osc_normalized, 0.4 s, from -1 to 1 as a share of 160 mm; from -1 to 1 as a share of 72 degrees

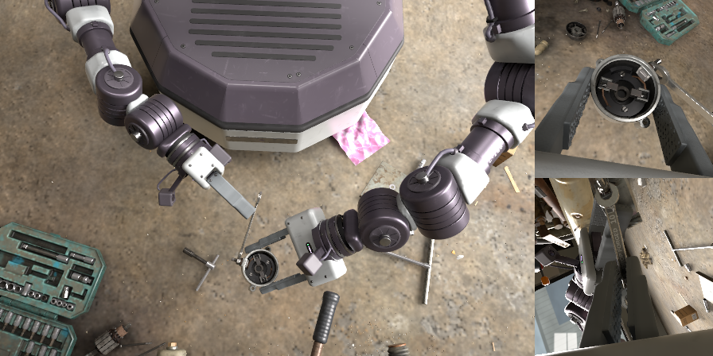R 442 -4 201, 61 75 -25, -24 -12 -96, 8. L 525 7 175, 29 -80 -53, -91 -41 11, 59. Camera 609 26 943, -30 -1 -95, -5 100 0

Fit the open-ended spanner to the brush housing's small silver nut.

[0.029, -0.005, -0.001, 0.000, 0.000, 0.000, 0.99, 0.000, 0.000, 0.000, 0.000, 0.000, 0.000, 0.05]
